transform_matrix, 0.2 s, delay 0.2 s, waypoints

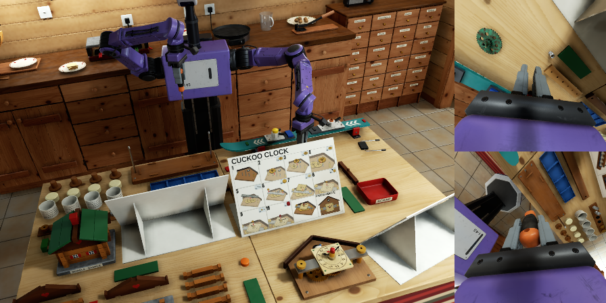R 408 -80 426, -1 0 -100, 93 -38 0, 33. L 580 410 140, -1 0 -100, 60 -80 -1, 15. Base. Camera 1928 -30 1078, -82 7 -57, 13 99 -6
right matrix: 0.378 0.926 -0.005 0.408 0.926 -0.378 -0.002 -0.080 -0.004 -0.004 -1.000 0.426; gripper: 0.033
left matrix: 0.799 0.602 -0.012 0.580 0.602 -0.799 0.001 0.410 -0.009 -0.008 -1.000 0.140; gripper: 0.015
base: 0.000 0.000 0.000

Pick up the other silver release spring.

right matrix: 0.378 0.926 -0.002 0.408 0.926 -0.378 -0.004 -0.080 -0.005 0.000 -1.000 0.427; gripper: 0.000
left matrix: 0.713 0.702 -0.003 0.628 0.702 -0.713 0.001 0.360 -0.001 -0.003 -1.000 0.074
